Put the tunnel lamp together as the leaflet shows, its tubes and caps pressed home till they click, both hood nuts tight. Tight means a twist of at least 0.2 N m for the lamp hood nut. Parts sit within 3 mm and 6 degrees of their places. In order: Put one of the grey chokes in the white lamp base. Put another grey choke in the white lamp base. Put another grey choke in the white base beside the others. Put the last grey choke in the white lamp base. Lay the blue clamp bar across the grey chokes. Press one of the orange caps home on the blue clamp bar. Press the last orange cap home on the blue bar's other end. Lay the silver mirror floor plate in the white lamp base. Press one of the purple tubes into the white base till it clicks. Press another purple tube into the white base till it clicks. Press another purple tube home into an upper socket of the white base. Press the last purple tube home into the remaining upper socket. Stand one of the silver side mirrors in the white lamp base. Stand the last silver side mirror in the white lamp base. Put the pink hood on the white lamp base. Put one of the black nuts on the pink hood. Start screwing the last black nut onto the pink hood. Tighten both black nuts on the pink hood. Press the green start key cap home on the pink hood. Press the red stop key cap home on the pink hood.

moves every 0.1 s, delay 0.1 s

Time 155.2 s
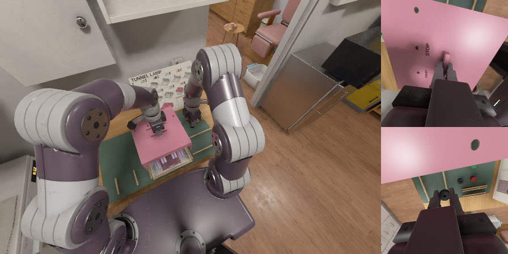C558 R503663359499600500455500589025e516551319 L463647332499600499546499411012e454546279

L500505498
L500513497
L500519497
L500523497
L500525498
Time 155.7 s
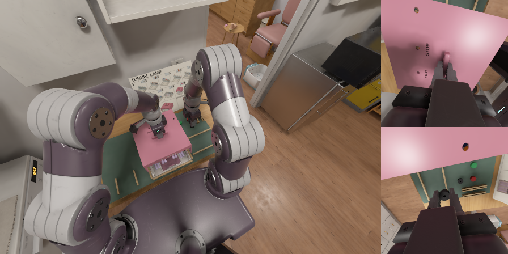C558 R503663359499600500455500589025e516551319 L463654332499600499545499411012e454548281

L499527498
L499527498
L499526498
L500520498
L500513498
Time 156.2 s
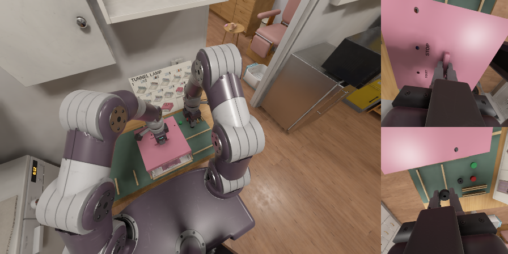C558 R503663359499600500455500589025e516551319 L463670331499600499545499411012e456556289

L499506498
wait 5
L500498499
hold
hold
hold
L500499499
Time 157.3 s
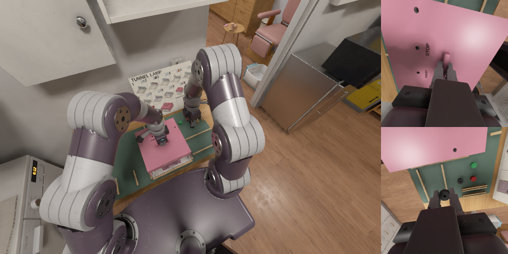C558 R503663359499600500455500589025e516551319 L463673331499600499545499411012e456559291

L501501499501499499500
L501503499
L500503499501500500500
L500504499
L500504498
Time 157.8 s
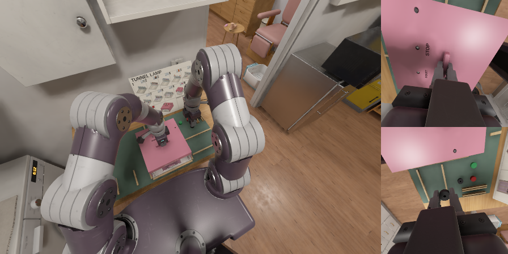C558 R503663359499600500455500589025e516551319 L463675332500600500546500411012e456560292

L499503498
L500503498
L500503499
L500503499
L499502499
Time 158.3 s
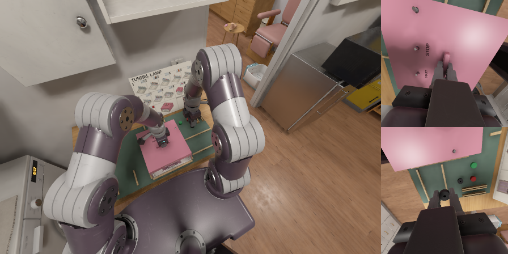C558 R503663359499600500455500589025e516551319 L463677331500600500546500411012e457562293

hold
hold
L500498499500500500500
hold
hold
hold
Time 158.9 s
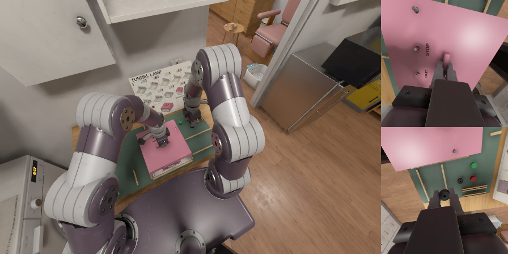C558 R503663359499600500455500589025e516551319 L463678332500600499546500411012e457562293

hold
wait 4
L500499499500500500514
hold
hold
hold
